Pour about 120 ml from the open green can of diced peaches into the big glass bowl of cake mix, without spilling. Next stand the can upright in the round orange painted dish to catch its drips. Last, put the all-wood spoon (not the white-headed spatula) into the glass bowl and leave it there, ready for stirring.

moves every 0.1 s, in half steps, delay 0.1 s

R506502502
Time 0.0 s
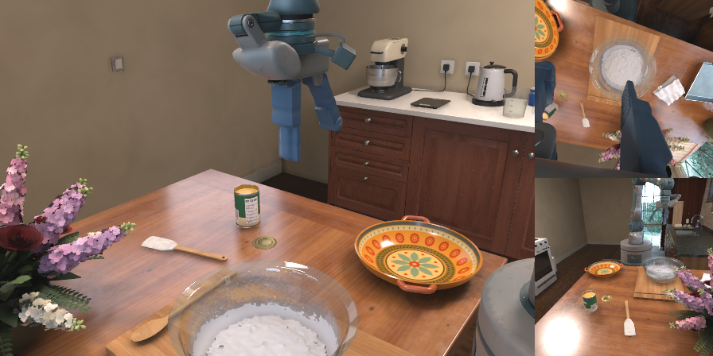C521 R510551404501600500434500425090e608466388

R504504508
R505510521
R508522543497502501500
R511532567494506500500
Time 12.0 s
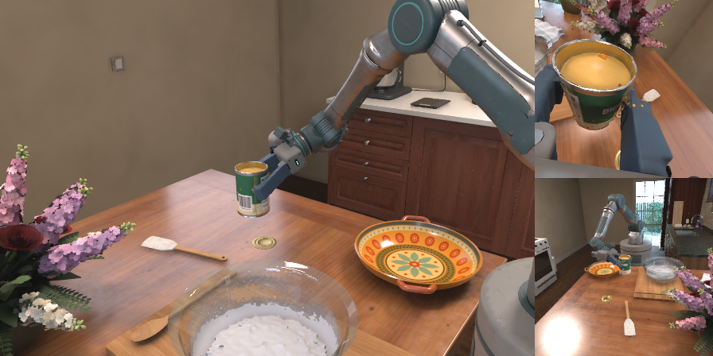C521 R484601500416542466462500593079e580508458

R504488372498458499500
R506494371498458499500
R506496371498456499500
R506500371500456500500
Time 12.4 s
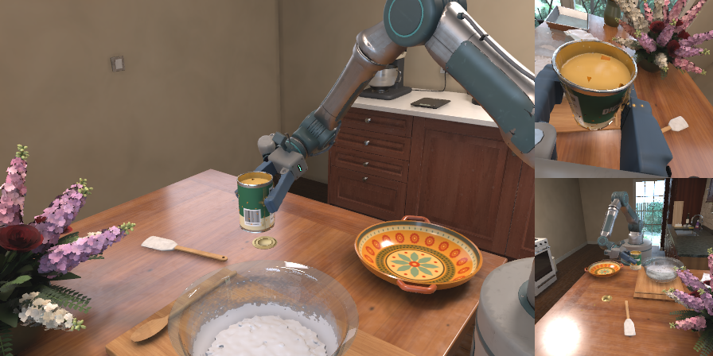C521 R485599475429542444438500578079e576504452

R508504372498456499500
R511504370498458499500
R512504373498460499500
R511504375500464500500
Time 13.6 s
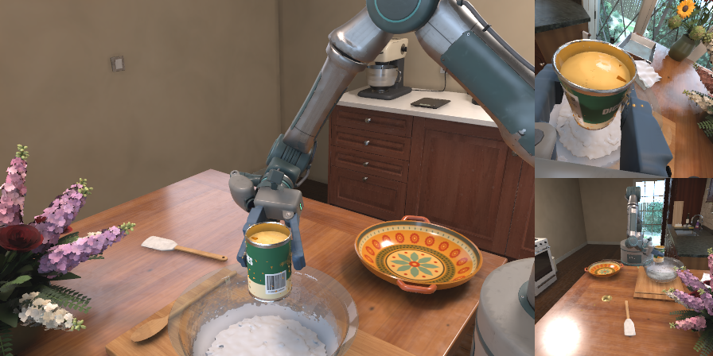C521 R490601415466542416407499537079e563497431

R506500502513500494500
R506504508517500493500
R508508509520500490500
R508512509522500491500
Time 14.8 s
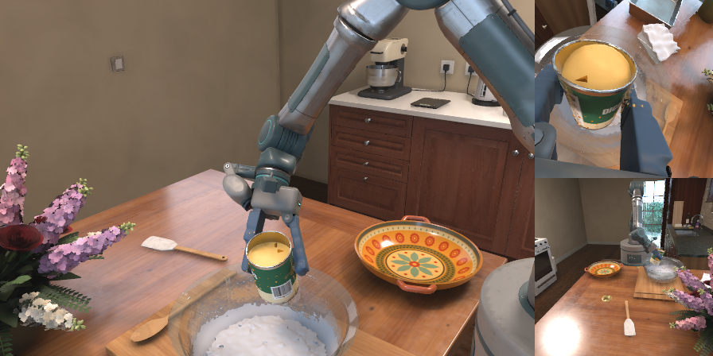C521 R492608419475574437407499536079e567488422

R505504504513500494500
R505504504513500494500
R505502504513500494500
R506500502513500494500
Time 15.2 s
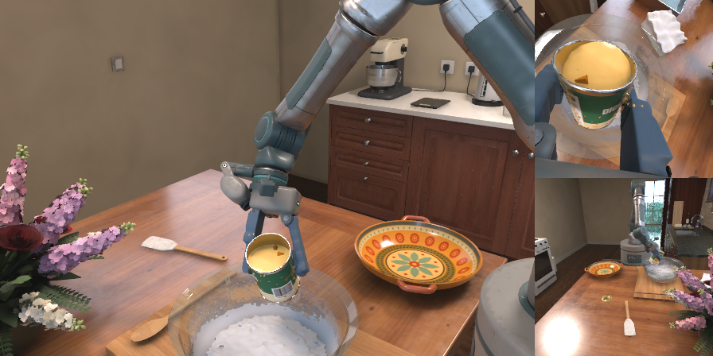C521 R493609420478580444407500536079e568487419

R506498502515500494500
R506498502515500494500
R505500504515500494500
R503500503513500494500
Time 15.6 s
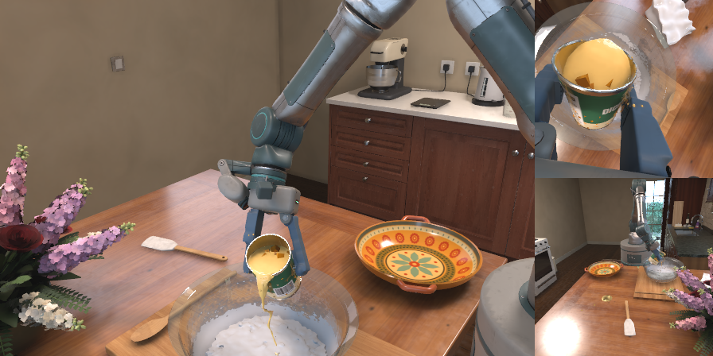C521 R493610420481586452407499536079e569485416

R503500503513502492500
R504500501513502492500
R506500500515500494500
R506500502513500494500
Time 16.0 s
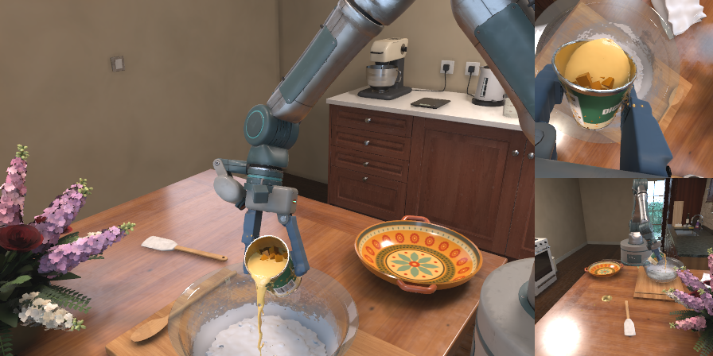C521 R493610421485591461407500536079e569484413

R506500502513500494500
R504502501513500494500
R504502501515500494500
R504502501515500494500
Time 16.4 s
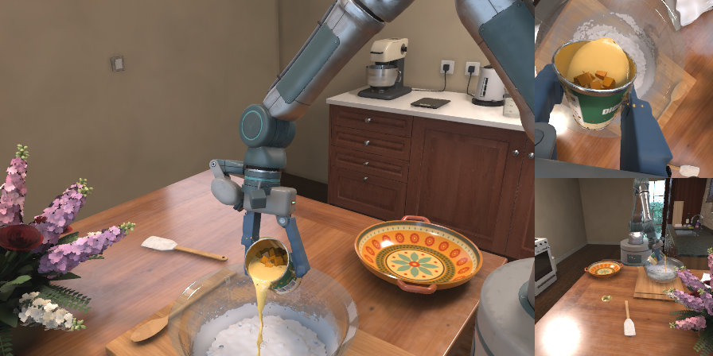C521 R493611422488595470407500536079e570483410

R504500499515500494500
R504502499513500494500
R504502499513500492500
R504502501513500492500
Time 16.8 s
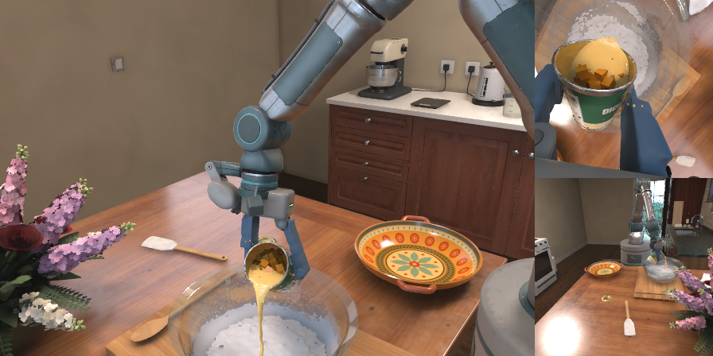C521 R494612422492597479407500536079e569482407

R504502501515500494500
R504502499515500494500
R504502499513500494500
R503500499510500495500
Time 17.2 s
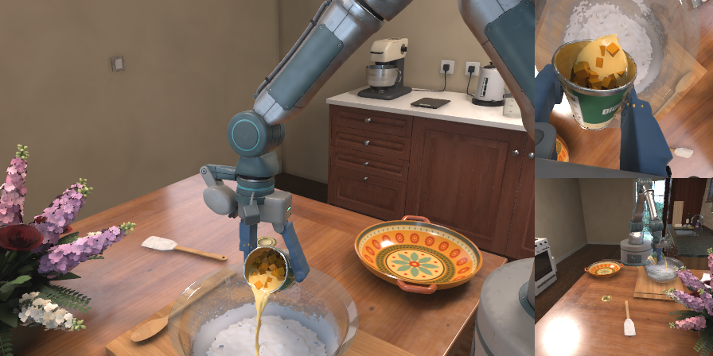C521 R494612423496599489407500536079e568482404

R503500499510500497500
hold
R504498499
hold
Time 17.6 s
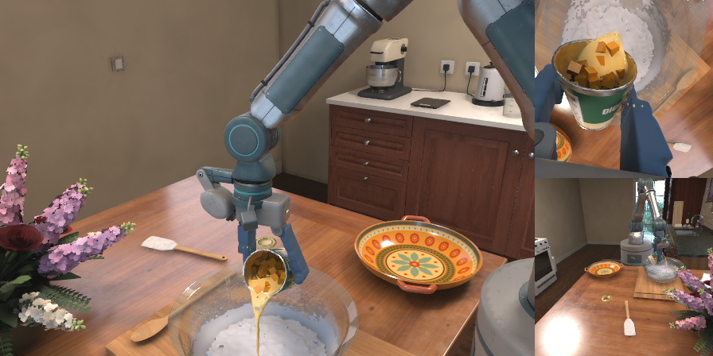C521 R494613423497600494407499536079e568482403

hold
hold
hold
R505498498501500498500
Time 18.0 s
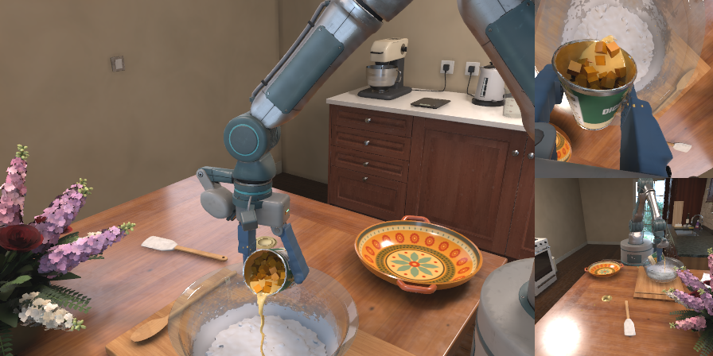C521 R494613423497600494407500536079e568482403

R508498496
hold
hold
R504498499
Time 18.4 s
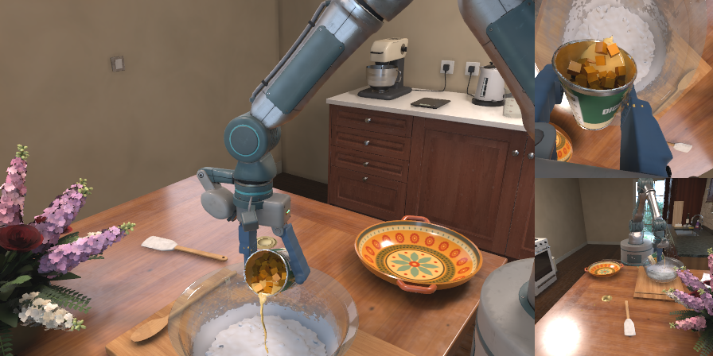C521 R494613422498600494407500536079e568482402

hold
hold
hold
hold
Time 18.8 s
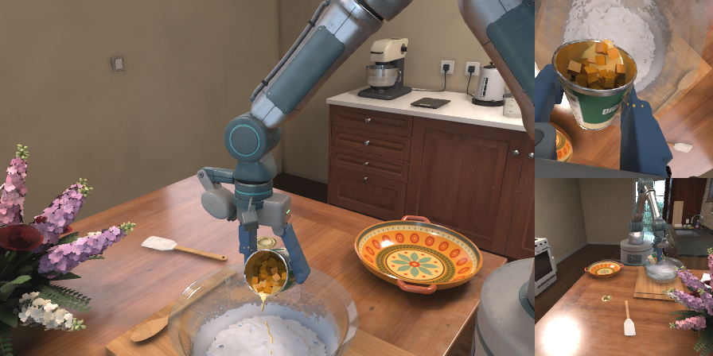C521 R494613422498600494407500536079e568482402

hold
hold
hold
hold
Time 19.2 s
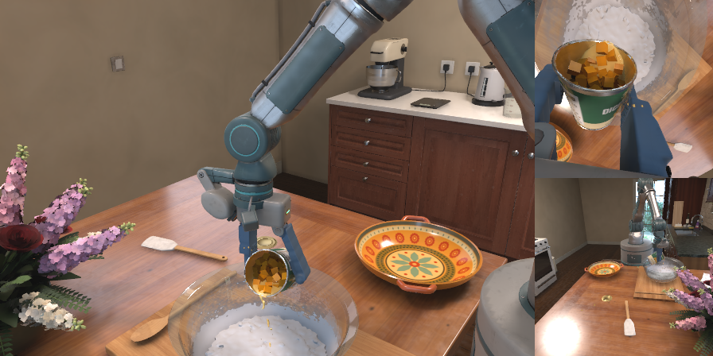C521 R494613422498600494407500536079e568482402

hold
hold
hold
hold
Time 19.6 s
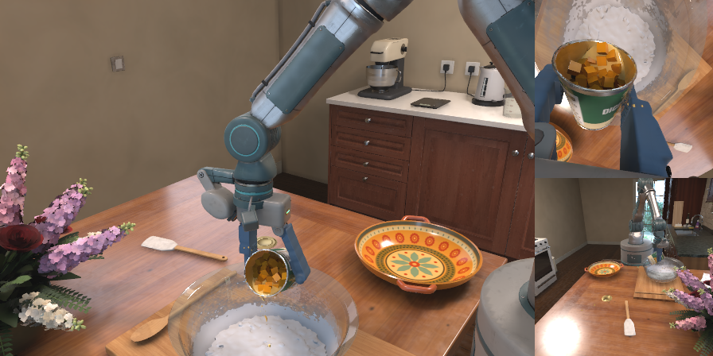C521 R494613422498600494407500536079e568482402

hold
hold
hold
hold
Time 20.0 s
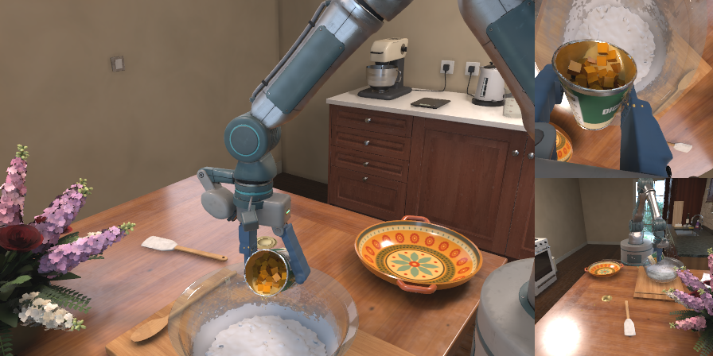C521 R494613422498600494407500536079e568482402

hold
hold
hold
hold
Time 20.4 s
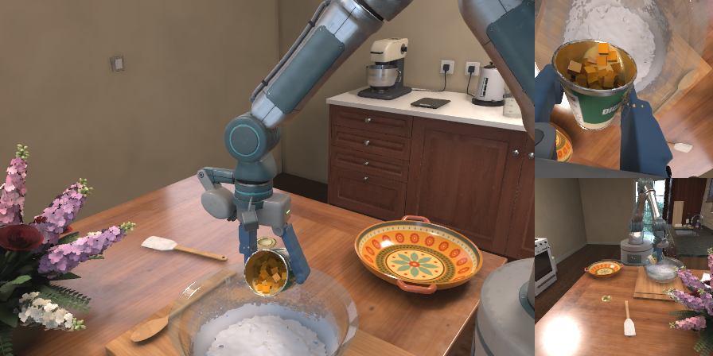C521 R494613422498600494407500536079e568482402

hold
hold
hold
hold
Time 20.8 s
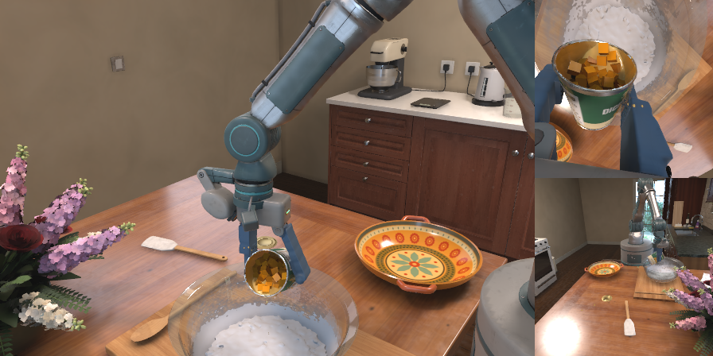C521 R494613422498600494407500536079e568482402

hold
hold
hold
hold
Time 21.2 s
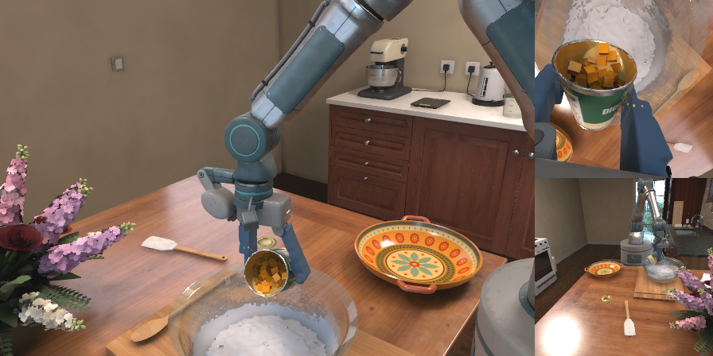C521 R494613422498600494407500536079e568482402

R504498499496500501500
R503496499490500503500
R503494499485500506500
R503492497478500507500
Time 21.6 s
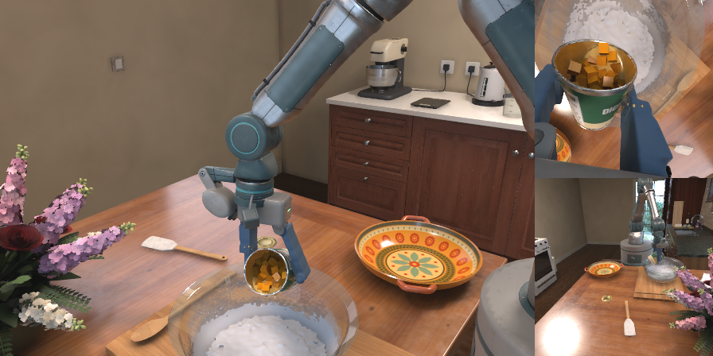C521 R494613422496599490407500536079e568482403

R504490495471500511500
R504488495466500514500
R502488494463500515500
R501490492463500515500
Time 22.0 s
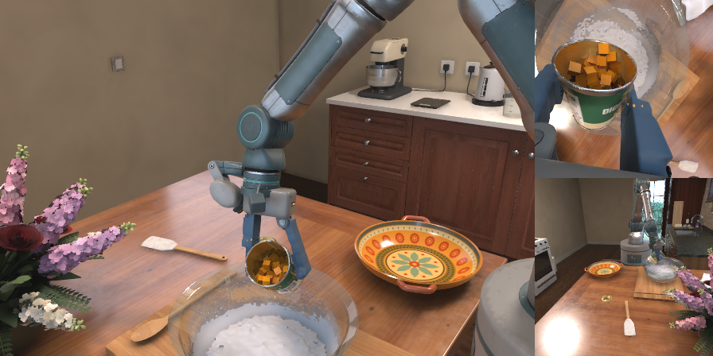C521 R494611421489595470407500536079e570482408

R499492489461500514500
R499492489461500516500
R498488489461500516500
R498482487461500516500
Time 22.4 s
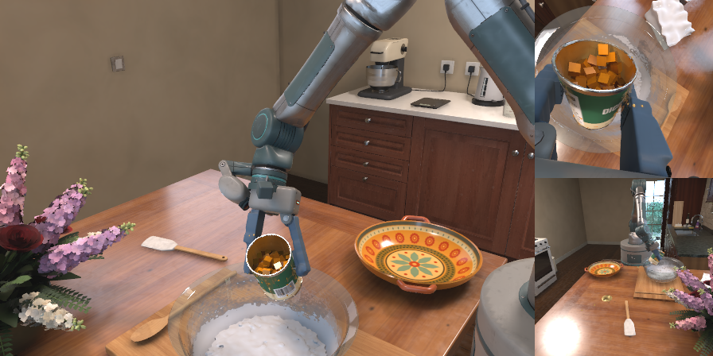C521 R493609420479582447407500537079e569485416

R499474485461498514500
R503468486461498516500
R515468494461500516500
R529472508463500515500
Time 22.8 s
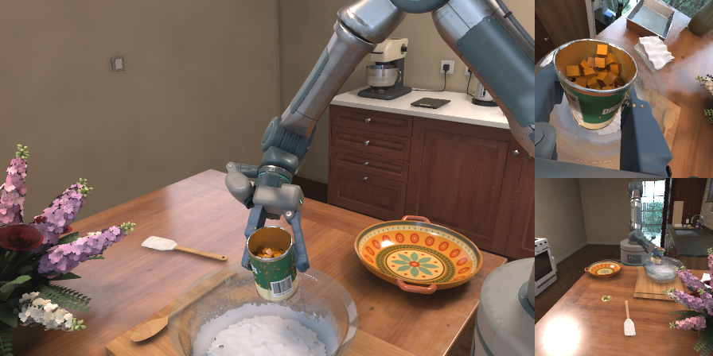C521 R492604417472562427407500536079e567490424

R549482530466500512500
R568490547473502510500
R583498565483506507500
R592498572493508502500
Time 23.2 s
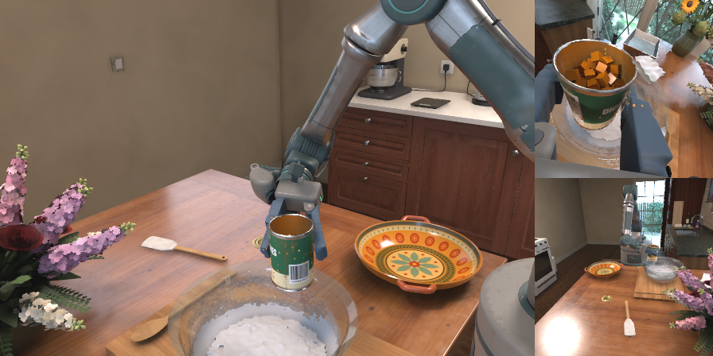C521 R502601424466543417407500538079e569494434

R592498576500510500500
R592500578501512498500
R592500578501514498500
R592500578501514498500
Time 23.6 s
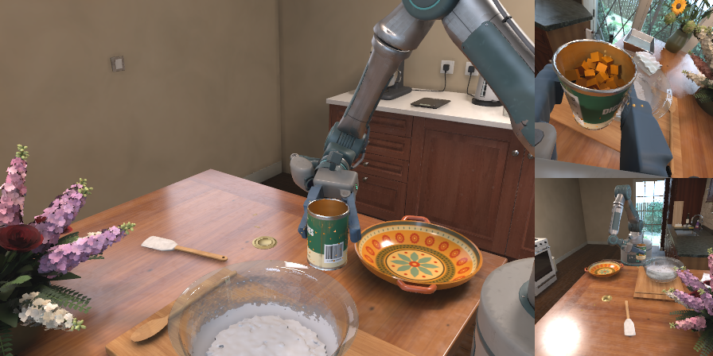C521 R520600440459541419411500545079e580493443

R592500578501514498500
R592502578501514496500
R592502578501514496500
R590500577501512498500
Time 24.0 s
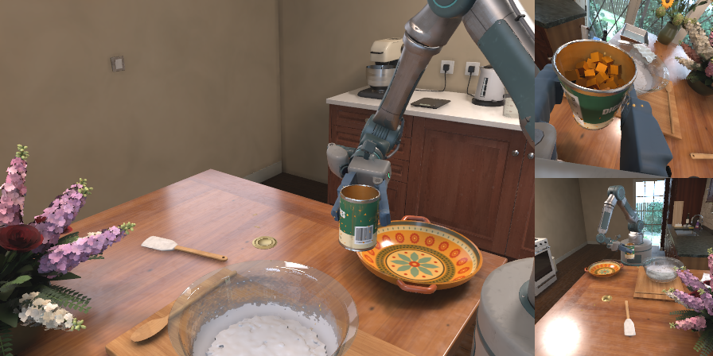C521 R538600456450542424416500554079e593493451

R590500576501512498500
R592502576501514498500
R592506576501516498500
R592510578501514498500
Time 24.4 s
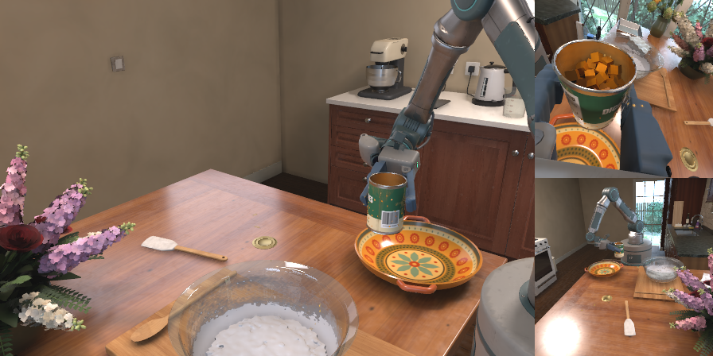C521 R555600472443542429422500562079e606495458

R588520575501514498500
R585532574501514498500
R579554565501512498500
R569572558501508498500
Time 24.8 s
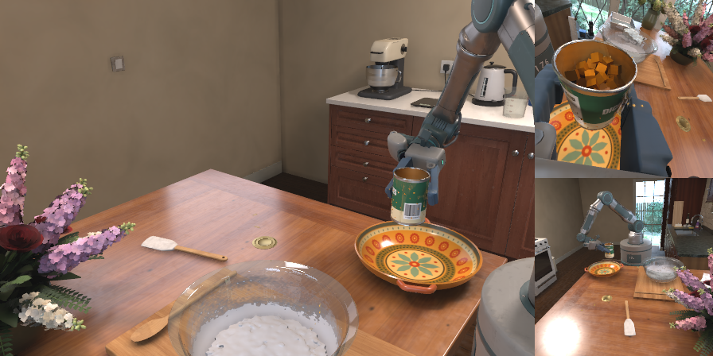C521 R572604488436541435428499570079e619501465

R551594541501506498500
R535608527
R521610513
R514600509
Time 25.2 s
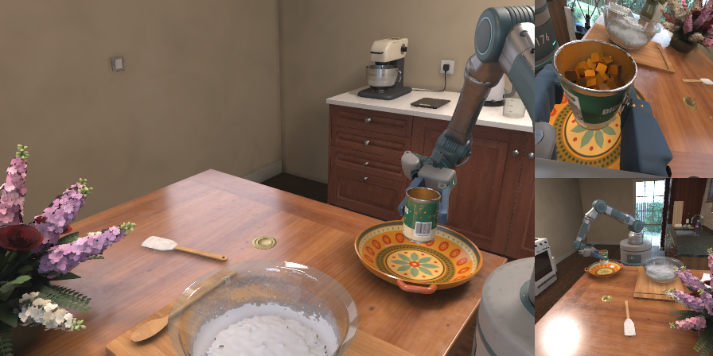C521 R582623496434541437430499572079e626517475

R509580505
R508562503
R504542499
R501530496
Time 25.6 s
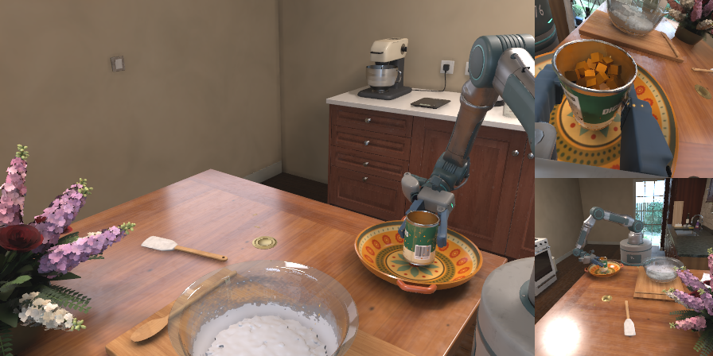C521 R584638498434542437431499572079e627530482

R501520496
R501516496
hold
R501510496
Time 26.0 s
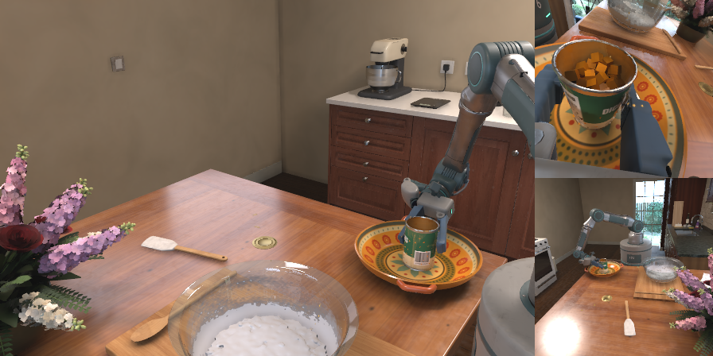C521 R584641498434542437431500572079e627534483

hold
hold
R501510496501500498500
hold
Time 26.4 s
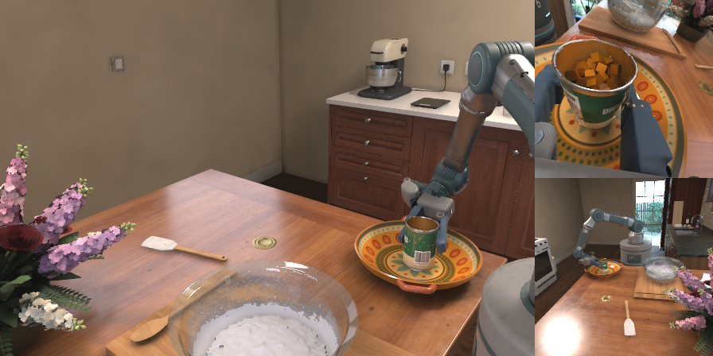C521 R584641498434542437431500572079e627534483

R501510496501500498505
hold
R499510497500500500510
R499510497500500500503
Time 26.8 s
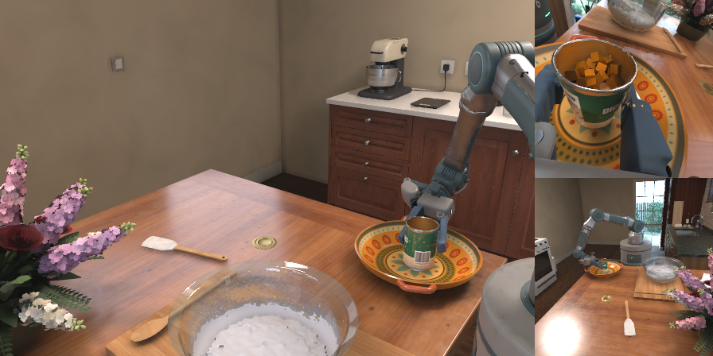C521 R584642498435542437431500572084e627534483

R496502499
R496498499
R497490501502500501507
R503474503
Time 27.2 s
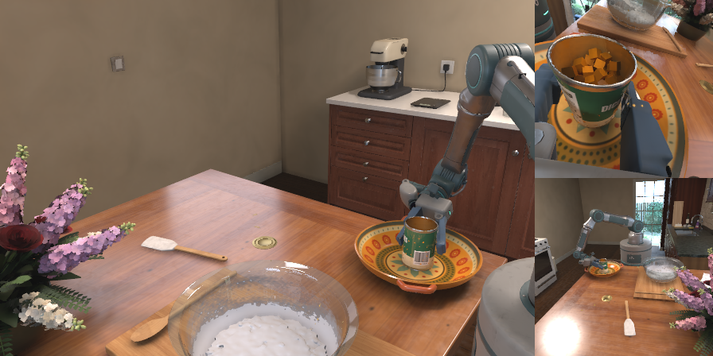C521 R583642498435542437431500572083e627535483

R507448504500500500500
R513424505
R510400508
R506382508
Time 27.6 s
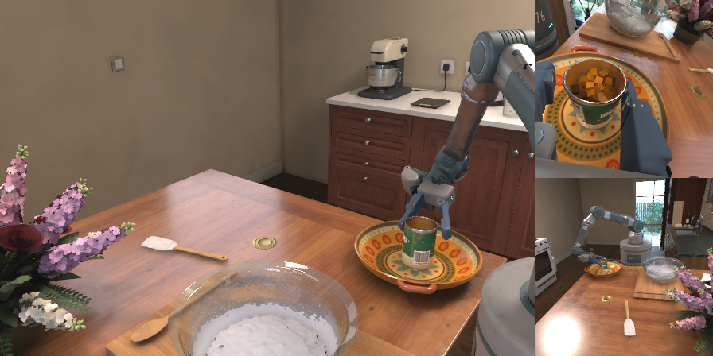C521 R584631500434542437431500572090e627528481

R476388502
R433412492502498501500
R394450483502496501500
R373484475503496499500
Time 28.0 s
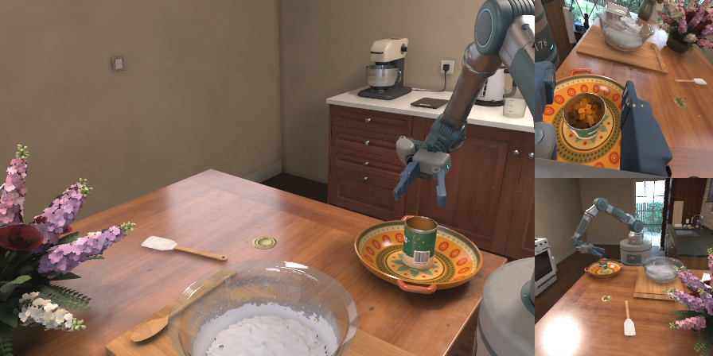C521 R576610500435543437430499572090e624513473

R370508472503496499497
R369514470504496501500
R369516468503496503482
R369516470503496503500
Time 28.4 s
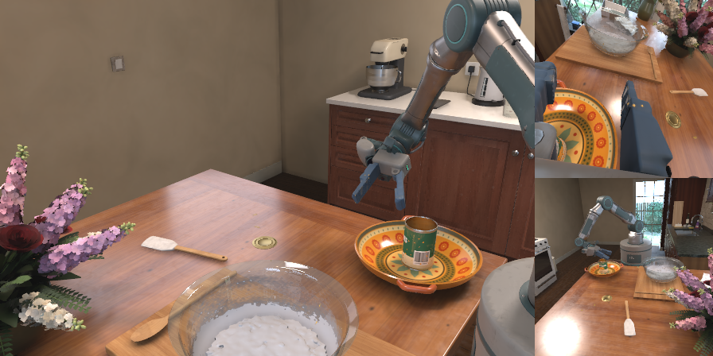C521 R550611495438545436428499569082e609510470

R369516470501496503479
R367516469501498504500
R367516469501498504478
R369518470500496506500
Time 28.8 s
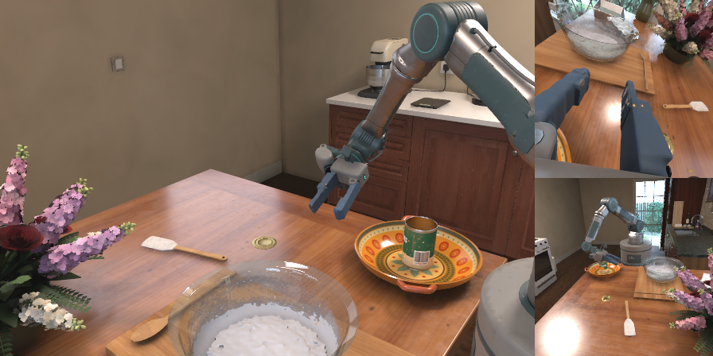C521 R524614489439544434426497567048e593513468

R369524470498496506493
R371532468498496506500
R375540470498496506500
R379548471498498506500
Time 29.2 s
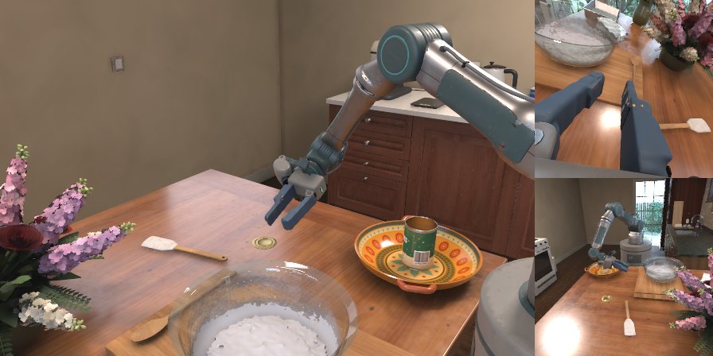C521 R498619484441541431423496563031e577522466

R390556475496500505500
R409558477
R433552481
R454540486
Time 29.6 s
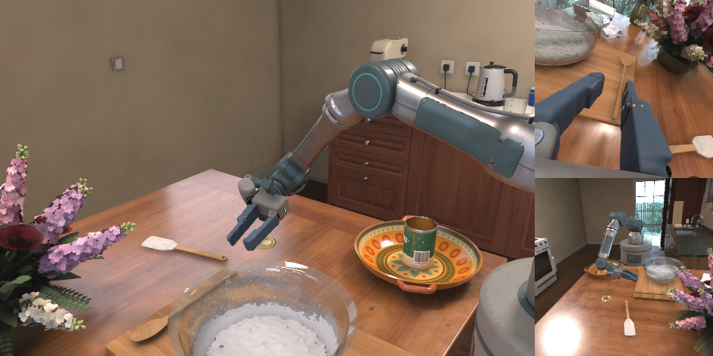C521 R477629480441539429422496562031e564538465

R475526492
hold
R501504498
hold
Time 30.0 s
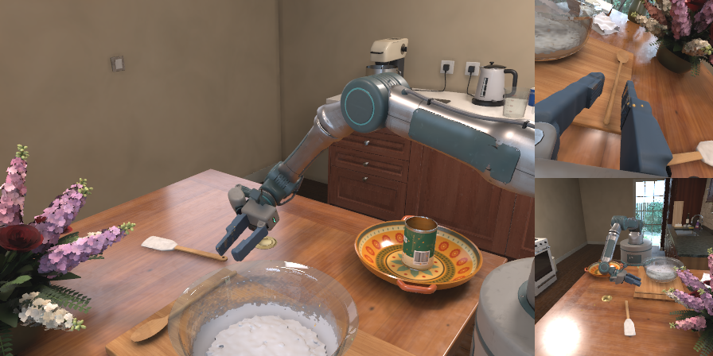C521 R472633478441539429422495563031e560544464

hold
R495508484500500500500
R484514471
R469522454
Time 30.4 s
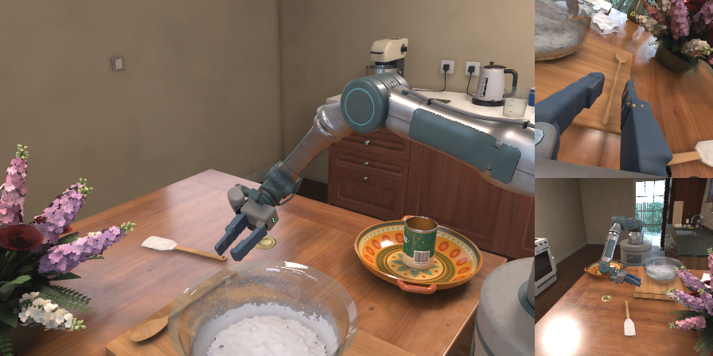C521 R471634478441539430422495563031e560544464

R458528443
R454536438
R456544443
R473546461
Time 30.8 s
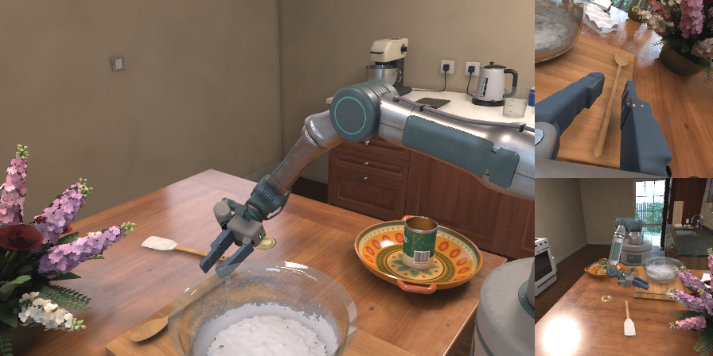C521 R462640467441539429422495562031e554547460

R491542482500500500497
R505534491
R509526492500500500492
R510522489
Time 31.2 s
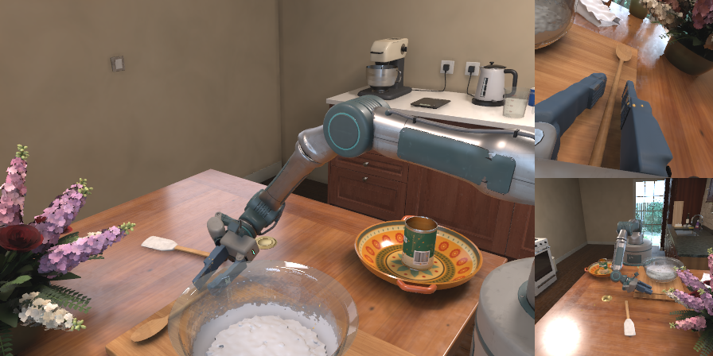C521 R459647464441539429422495562025e551554458

R510520489
hold
R510512491
hold
